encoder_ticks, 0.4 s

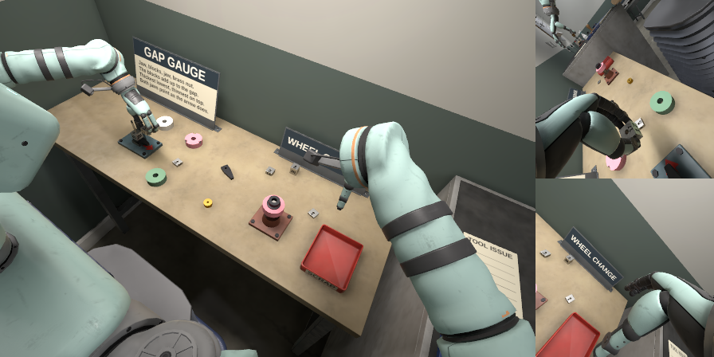R joints 80 90 -47 121 -129 94 -154, 485 -280 1094, 0 0 -100, 100 0 0, 81, tips 13 -10 103, 18 89 104, 3 90 105. L joints 52 84 -45 99 147 -82 -45, 454 315 939, 1 0 -100, -3 100 0, 19, tips 13 -24 104, 18 -56 105, 4 -57 105. Torso joints 221. Base. Camera 111 -298 1507, 55 30 -78, 56 -83 8
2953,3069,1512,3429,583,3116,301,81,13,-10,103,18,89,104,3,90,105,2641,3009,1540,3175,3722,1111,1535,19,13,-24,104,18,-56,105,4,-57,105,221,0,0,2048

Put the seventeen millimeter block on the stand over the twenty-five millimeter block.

2953,3068,1512,3428,583,3116,301,81,13,-10,103,18,89,104,3,90,105,2611,3050,1560,3055,3813,1016,1452,5,14,-39,99,17,-47,102,4,-52,103,221,0,0,2048
